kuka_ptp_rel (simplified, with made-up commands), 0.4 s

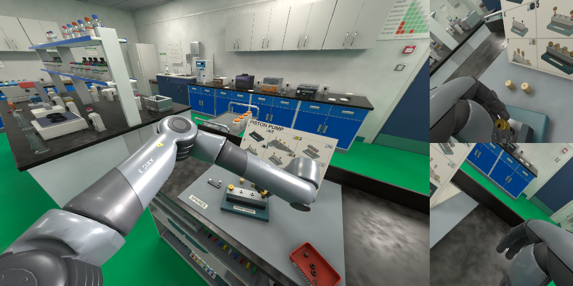R joints 36 125 -45 112 -77 41 -154, 487 -415 222, 0 1 -100, 97 -22 0, 56, tips 17 11 124, 27 83 125, 6 83 124, -16 83 121. L joints 97 31 -96 98 75 -97 144, 571 8 117, 1 -1 -100, -54 -84 0, 13, tips 16 -33 123, 25 -61 124, 6 -64 124, -13 -42 57. Torso joints 607. Base. Camera 131 35 586, 78 34 -52, 40 -92 0

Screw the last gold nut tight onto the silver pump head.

R: PTP_REL {A1 0.10, A2 0.12, A3 0.10, A4 0.02, A5 0.15, A6 0.18, A7 -0.06}
R: GRIP(55.7)
L: PTP_REL {A1 0.72, A2 13.42, A3 -5.56, A4 14.57, A5 -17.84, A6 22.76, A7 -28.22}
L: GRIP(0.0)
SET_torso({t1 -1.4})
